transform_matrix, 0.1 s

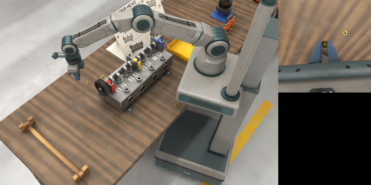R 675 294 152, 0 -1 -100, 33 -94 0, 12. Base. Camera 25 1101 1312, 22 -57 -80, -93 -36 0
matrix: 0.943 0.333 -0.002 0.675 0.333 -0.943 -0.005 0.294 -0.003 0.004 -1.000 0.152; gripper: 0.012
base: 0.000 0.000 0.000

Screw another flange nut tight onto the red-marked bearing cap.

matrix: 0.772 0.635 -0.012 0.656 0.635 -0.772 -0.003 0.295 -0.011 -0.005 -1.000 0.183; gripper: 0.007
